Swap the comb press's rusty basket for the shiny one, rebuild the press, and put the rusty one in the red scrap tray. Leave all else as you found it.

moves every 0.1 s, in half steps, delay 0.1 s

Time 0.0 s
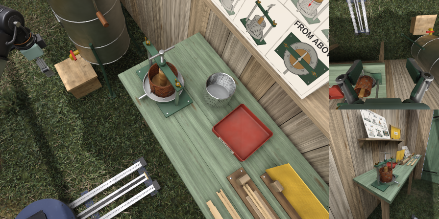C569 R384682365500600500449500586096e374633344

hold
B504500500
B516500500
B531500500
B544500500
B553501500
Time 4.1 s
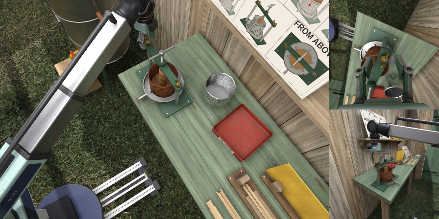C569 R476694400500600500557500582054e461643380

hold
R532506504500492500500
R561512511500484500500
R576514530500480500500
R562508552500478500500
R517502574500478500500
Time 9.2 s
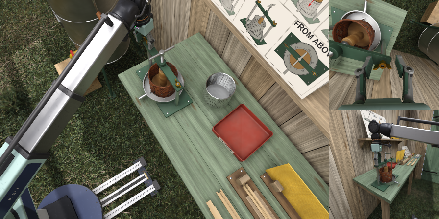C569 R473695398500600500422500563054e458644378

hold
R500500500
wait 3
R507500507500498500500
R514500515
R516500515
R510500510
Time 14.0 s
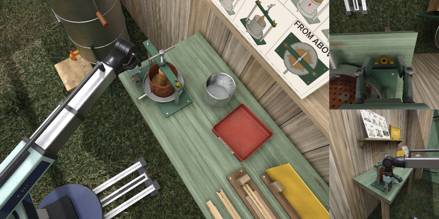C569 R455746386500600500448500585054e440690365

R509398471500526500500
R516390446500538500500
R522394425500544500500
R527404409500546500500
R532412400500546502500
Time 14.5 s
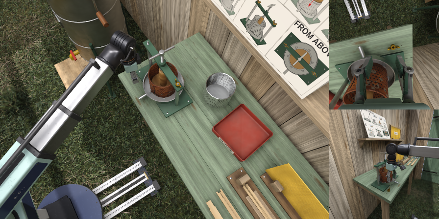C569 R458725376500600500468500595054e442673358

R539418399500546502500
R548418403500546500500
R562418414500546500500
R574416426500546500500
R591418445498546500500
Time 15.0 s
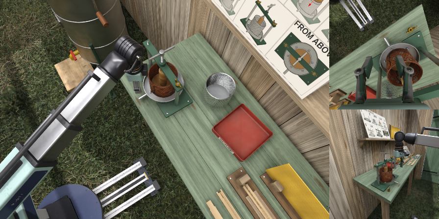C569 R468707356500600501502499600054e450657339

R603420462498548500500
R611426482498548500500
R615432494500546500500
R615448503500544500500
R611468506500540500500
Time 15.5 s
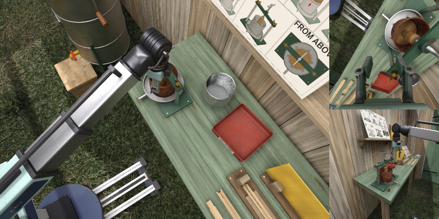C569 R490690350500600500537500593054e470642334

R588502508500536500500
R562532505500530498500
R532550504500520498500
R514548501
R504532501
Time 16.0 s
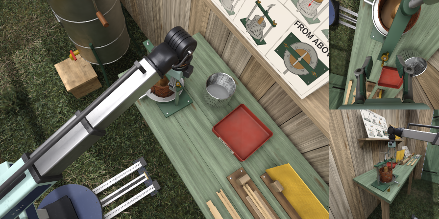C569 R505693351500600500557500582054e486642336

hold
hold
hold
hold
R470500497500492500500
R441498491500484500500
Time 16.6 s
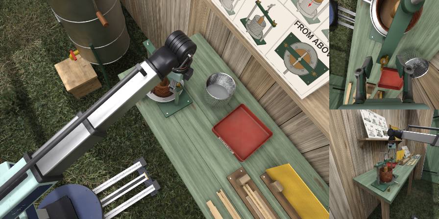C569 R505696351500600500557499582054e486645335

R426498472500480500500
R438498450500478500500
R483500428500478502500
R529500420498476502500
R576500441498476500500
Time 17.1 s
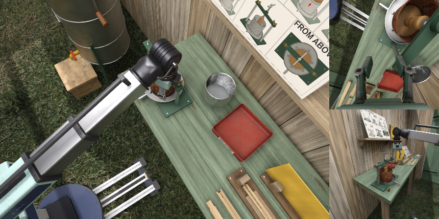C569 R495696342500600501544499590054e476646328

R600500476498478500500
R587500524500478500500
R556500563500478500500
R502500578500478500500
R455500569500478500500
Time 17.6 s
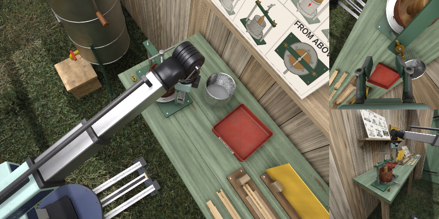C569 R511696343500600500528500596054e491645327

R419498532500478500500
R412498492500476500500
R438498448500476500500
R481500423500476500500
R538500426500478500500
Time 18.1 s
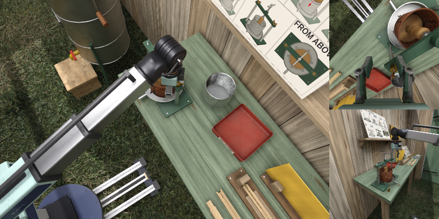C569 R497696344500600500511500599054e479645331

R579500447500478500500
R599500494500478500500
R594500533500478500500
R553500567500478500500
R508500581500478500500
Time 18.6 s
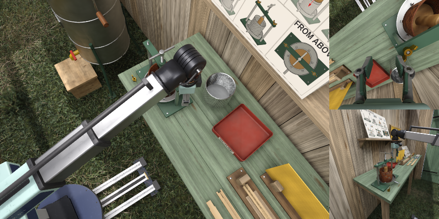C569 R513696340500600500494500600054e491645324

R454500561500478500500
R421498530500478498500
R414498480500478500500
R433498445500476500500
R483500426500476500500
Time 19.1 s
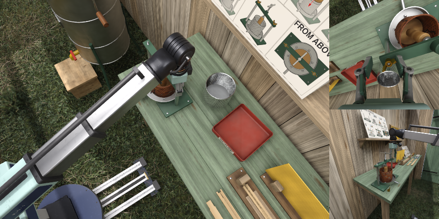C569 R502696347500600500478500597054e485645333

R534500427500478500500
R576500461500478500500
R600500500500478500500
R589500549500478500500
R557500576500478500500
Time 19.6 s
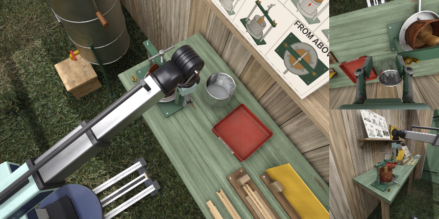C569 R512695338500600500461500592054e490645323

R501500582500478500500
R454500565500476500500
R423498521500478500500
R415498476500478500500
R442498437500478500500
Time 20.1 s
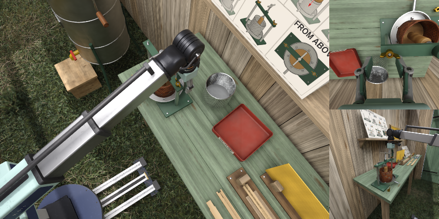C569 R509695350500600500446500584054e491644336

R480500419500476500500
R537500433500476500500
R574500463500476500500
R591500513500478500500
R585500558500478500500
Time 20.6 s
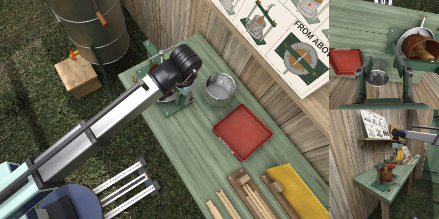C569 R510695338500600500432500573054e489645324

R547500586498478500500
R502500590498478500500
R457500559
R433498524
R440498505
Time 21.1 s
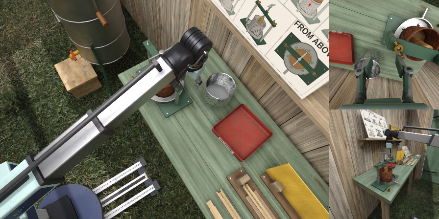C569 R515695353500600499422500563054e497644338

R457498502
hold
hold
hold
R493500493500498500500
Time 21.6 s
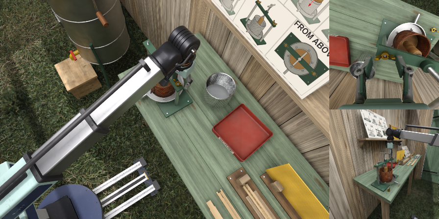C569 R508695353500600500422500563054e489644338

R486500487
R484500485
R490500490
hold
R498500500500500500482
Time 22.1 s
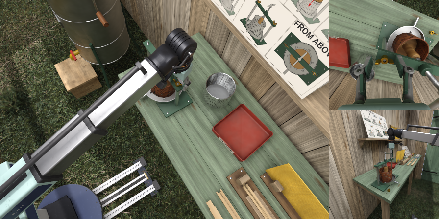C569 R506695351500600500422500562054e487644336

hold
hold
hold
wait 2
R502480500500496500500
R504460499
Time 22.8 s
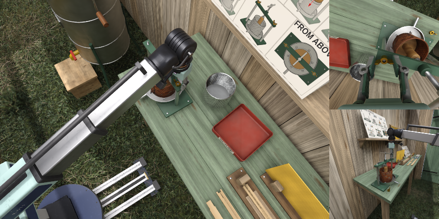C569 R505695351500600500422500562040e486644336

R521456498500498500500
R539472497500504500500
R567508498500510500500
R586544497500516500500
R592576494500520500500
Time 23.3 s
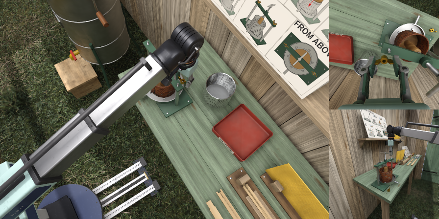C569 R511689351500600500422500563040e492639336

R586596487500520500500
R561612477500520500500
R534622468500520498500
R513628462500520498500
R503628462500520498500
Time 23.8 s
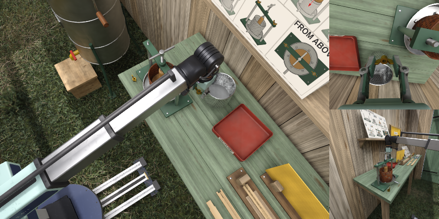C569 R527710347500600500432500573040e507657334

R498630465500520500500
R498630469500520500500
R498618477500518500500
R499602486500516500500
R499574494
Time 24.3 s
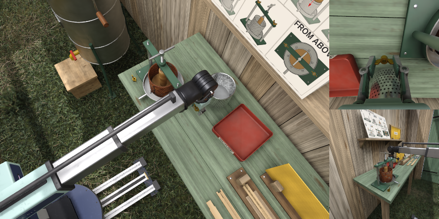C569 R527738340500600500444500583040e506682327

R499550496500506500500
R500524498
R500510500
hold
hold
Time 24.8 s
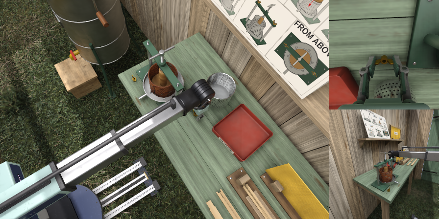C569 R527748339500600500448500585040e506691326

R500502500500500500514
hold
hold
hold
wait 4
R500478500
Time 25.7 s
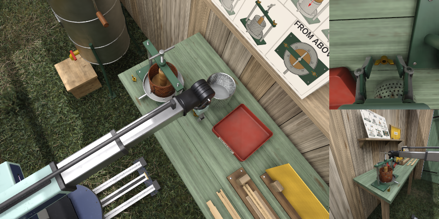C569 R527748339500600500448500585054e506691326

R500452502500500500490
R497416504
R494394509
R491378517
R485374526
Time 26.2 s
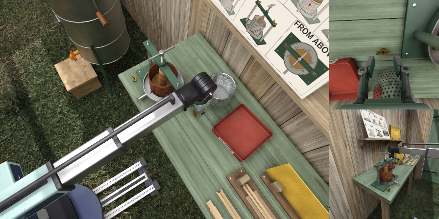C569 R527734340500600500448500585044e506681326

R479376535
R474378542
R469380547
R466382551
R462384550
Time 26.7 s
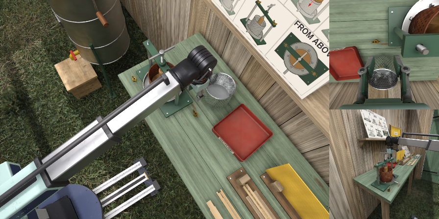C569 R521707348500600500448500585044e502657333

R458386551
R452390554
R445394555
R434404559
R426412562
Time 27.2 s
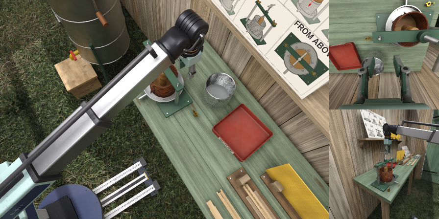C569 R512683360500600500448500585044e494635344

R415428564
R413446563
R421476555
R437506545
R460544529
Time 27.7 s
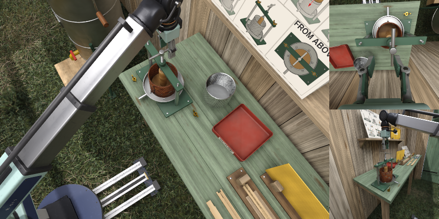C569 R494671373500600500448501585044e479622355

R479570516
R493572505
R498556502
R500532500
R500514500
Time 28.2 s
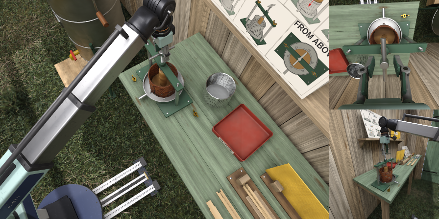C569 R490683375500600500448500585044e474633358

hold
R500502500500500500465
hold
hold
hold
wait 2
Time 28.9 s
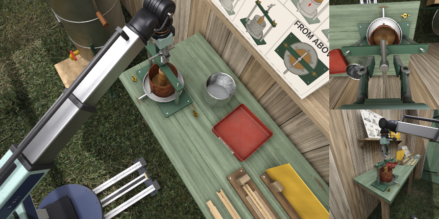C569 R490684375500600500448500585044e474635358

hold
hold
hold
hold
R500480500
R500460500
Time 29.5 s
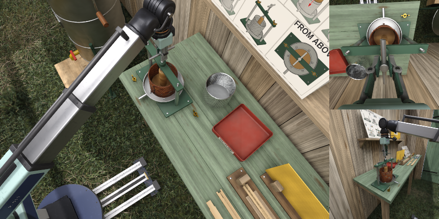C569 R490684376500600500448500585018e474635358

R502436502500498500500
R501424504502494500500
R510430522502490500500
R518456544500486500500
R530498569500482500500
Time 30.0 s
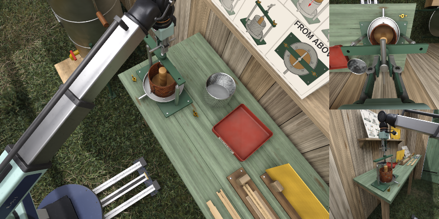C569 R492673378500600500445500583018e475625359

R537538586500478500500
R542568595500476500500
R540582595500474498500
R538590592500474498500
R534594590502474500500
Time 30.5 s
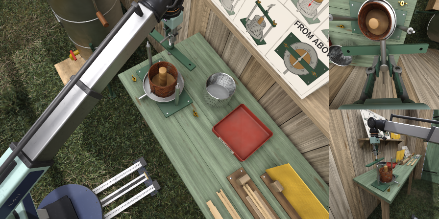C569 R500685396500600500431500573018e483632376

R533596589502474500500
R529598585500474500500
R525604574500474500500
R521608561500474500500
R515606541500476500500
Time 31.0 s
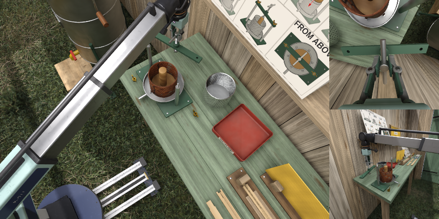C569 R506708414500600500418500558018e490652394

R508594526500480500500
R502568511500486498500
R500542502
R498518500
hold
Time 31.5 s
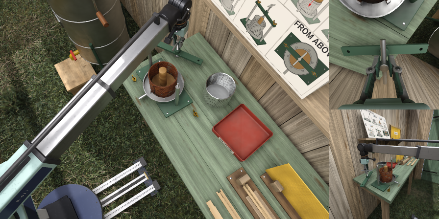C569 R508726419500600500412500548018e492670400

hold
R500494500
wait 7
R500494500500500500525
R500498500
hold
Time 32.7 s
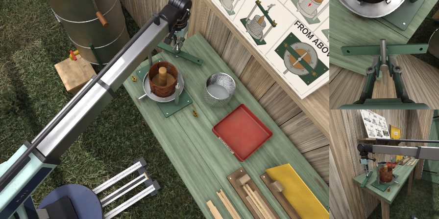C569 R508726419500600499412500548018e492671400

hold
hold
hold
hold
R498482500
R496460497
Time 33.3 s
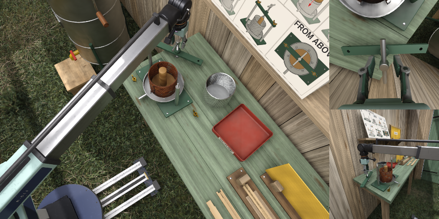C569 R508725419500600500412500548043e492670400

R496430491
R493412480502500500488
R486412453
R479420423
R476440398
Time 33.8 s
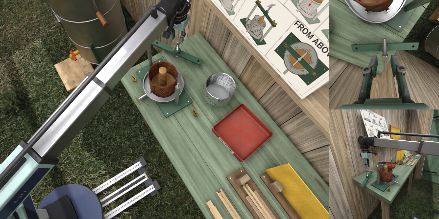C569 R506710414500600500412500548032e491658397

R478456384
R486472377
R492480375
R499488372
R505496375
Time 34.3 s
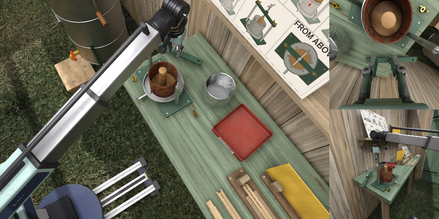C569 R503702389500600501412500548032e486650374

R506512387
R509534408
R507566440
R504592468
R500604488
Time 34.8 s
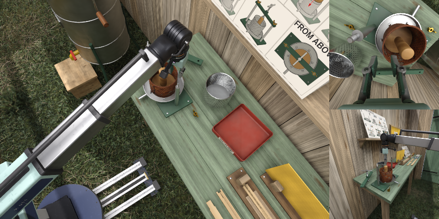C569 R504708369500600501412500548032e486654352

R501602496498500500500
R500582498
R500558500
R500530500
R500514500
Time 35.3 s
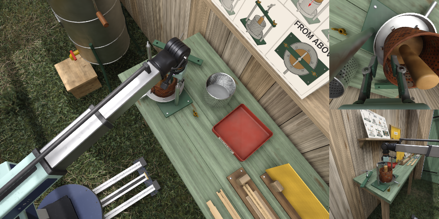C569 R504726368500600500412500548032e486671351

hold
R500502500500500500468
hold
hold
hold
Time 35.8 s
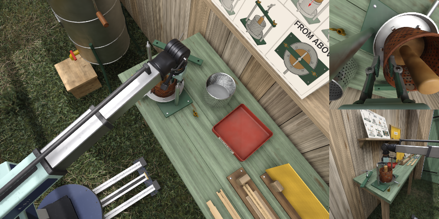C569 R504728368500600500412500548009e486673351

hold
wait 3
R500480500
R498462500
R495438495500494500500
R488426490502490500500
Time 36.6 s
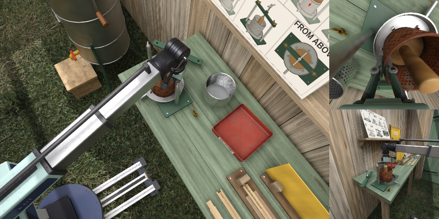C569 R504726368500600499412501547003e486671351

R466426474502482502500
R445440455502478502500
R429460432502472502500
R428476414502470502500
R455492400502470502500
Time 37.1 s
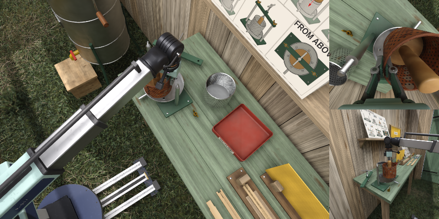C569 R497713361501600500407501536004e478660345

R491502395500472502500
R534514401500472502500
R569522409499470504500
R592526419500468502500
R603528425502468502500
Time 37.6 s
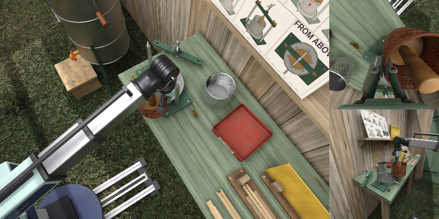C569 R496714340501600500401501514004e476661325

R606528430502468502500
R606530430500468502500
R608530430500468502500
R604530432500470502500
R595530438500472502500
